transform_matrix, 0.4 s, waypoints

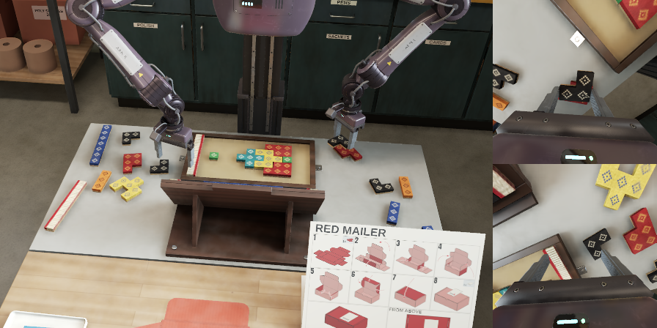R 244 -253 52, 0 0 -100, -32 -95 0, 101. L 106 287 63, 0 0 -100, -79 -62 0, 59. Base. Camera 1594 49 1204, -76 -4 -65, -8 100 2
right matrix: 0.946 -0.323 -0.001 0.244 -0.323 -0.946 0.005 -0.253 -0.002 -0.004 -1.000 0.052; gripper: 0.101
left matrix: 0.618 -0.787 -0.001 0.106 -0.787 -0.618 -0.001 0.287 0.000 0.002 -1.000 0.063; gripper: 0.059
base: 0.000 0.000 0.000

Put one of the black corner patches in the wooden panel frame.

right matrix: 0.864 -0.504 0.004 0.290 -0.504 -0.864 0.005 -0.324 0.001 -0.006 -1.000 0.052
left matrix: 0.198 -0.980 -0.003 0.099 -0.980 -0.198 0.000 0.180 -0.001 0.003 -1.000 0.063; gripper: 0.055
